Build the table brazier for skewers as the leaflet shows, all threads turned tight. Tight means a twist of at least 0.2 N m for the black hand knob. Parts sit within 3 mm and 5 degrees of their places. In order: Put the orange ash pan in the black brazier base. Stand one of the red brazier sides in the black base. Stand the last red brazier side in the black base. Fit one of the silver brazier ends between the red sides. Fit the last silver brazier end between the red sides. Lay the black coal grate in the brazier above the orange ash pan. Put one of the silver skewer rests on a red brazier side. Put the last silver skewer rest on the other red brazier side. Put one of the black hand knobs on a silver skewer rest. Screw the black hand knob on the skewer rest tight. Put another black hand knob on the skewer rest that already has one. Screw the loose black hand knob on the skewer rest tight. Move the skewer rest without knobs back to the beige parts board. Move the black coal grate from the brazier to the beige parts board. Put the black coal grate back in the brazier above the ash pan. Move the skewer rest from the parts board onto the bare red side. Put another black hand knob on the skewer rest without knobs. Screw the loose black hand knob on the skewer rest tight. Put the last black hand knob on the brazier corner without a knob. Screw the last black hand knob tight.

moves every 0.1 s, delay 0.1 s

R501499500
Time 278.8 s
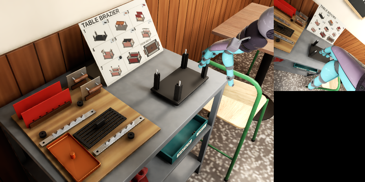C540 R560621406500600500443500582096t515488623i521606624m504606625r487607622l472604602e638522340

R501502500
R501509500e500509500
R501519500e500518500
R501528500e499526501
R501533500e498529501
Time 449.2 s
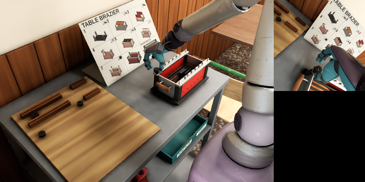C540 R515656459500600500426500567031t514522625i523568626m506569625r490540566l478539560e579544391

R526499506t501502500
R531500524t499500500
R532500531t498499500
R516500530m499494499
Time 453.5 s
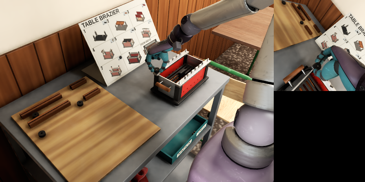C540 R520656461500600499405500533018t515530624i524562625m506564625r490540565l479539559e594552402

R500499499501515500500t504534485i497481493m499483492r500500497
R499499500500521500500r500500497l501500498
R499499500500523500500i497482493m500484493l500500498
R500499500500524500500r500500497l500500498
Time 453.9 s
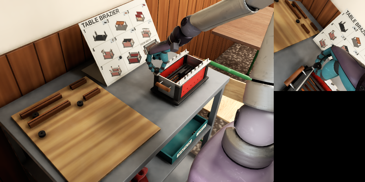C540 R519656461500600500411500546016t513531624i523561625m506563625r490540562l479540556e589549398

R500500500501525500500
R500500501501525500500t508534485i497484494r500501497l500501498
R500500501500525500500
R500499501500525500500t510534485m498483492r500501498l500501498
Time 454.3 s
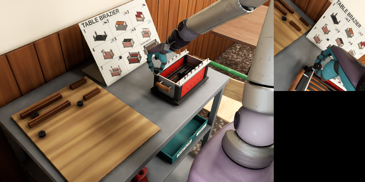C540 R519656461500600500426500567016t511530624i523560625m507564625r490540559l478540553e579545392

R500500501500525500500
R501500501501525500500t511535485r500501498l500501498
R501499501501524500500
R501499501501518500500t512535484r500501499
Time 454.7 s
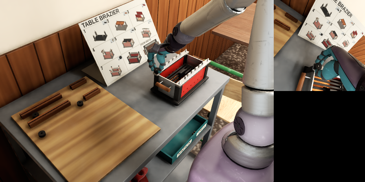C540 R519656461500600499445500584016t511530624i523560625m506563625r490541557l478542551e566542384

hold
hold
hold
Rt514535484r499501500
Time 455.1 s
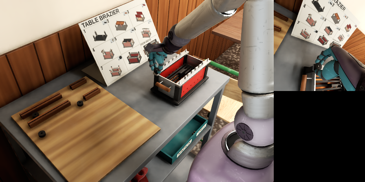C540 R519656461500600500456500590016t510530624i523560625m506564625r490542556l478542551e561542381

R501499501500501500500
hold
hold
hold
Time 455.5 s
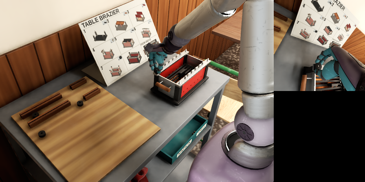C540 R519656461500600500456500590016t512530624i523560625m506563625r490543556l478542551e561542381

R502500502500508499500
R503500502500515499500
R504500502500521499500t498526488i498486494m500482492
R505499499500522500500t493513494i499487494m500486494
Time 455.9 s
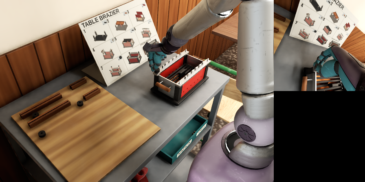C540 R518656462500600500461500592000t527551617i522555624m505560624r490543556l478542551e557543379

R505499499500517500500
Rt493514493i499486495m499487494
R504499499t493515493m499487494
Ri497484494m499487494
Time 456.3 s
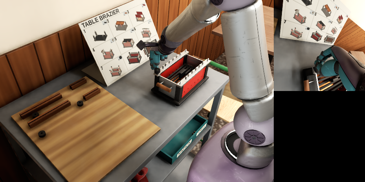C540 R519656462499600500480500598000t526552617i524557625m507556623r490543556l478542551e546545373

Rt494515492i495482492
Rt494515492i495480492m498487494
Rt495515492
Rt495515492
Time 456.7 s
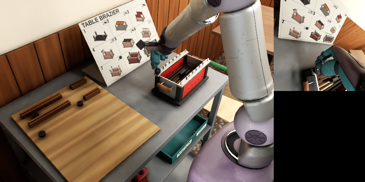C540 R519656462499600500481499598000t524553618i523558626m505553623r490543556l478542551e545545373

R501499499500500500500t495516491i495479491
R500500499i494480492
hold
Rt497514491
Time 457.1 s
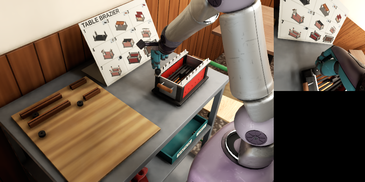C540 R519656463499600501481499598000t522553618i518559626m504548621r490543556l478542551e545545373

Rt498511492i502481493m501495497
R500500498t498509493i503483494m501496498
R500497498t496497498i503491497m501504501r500500502l500499501
R500493498t494479503i503507500m501514503r500499504l501498505
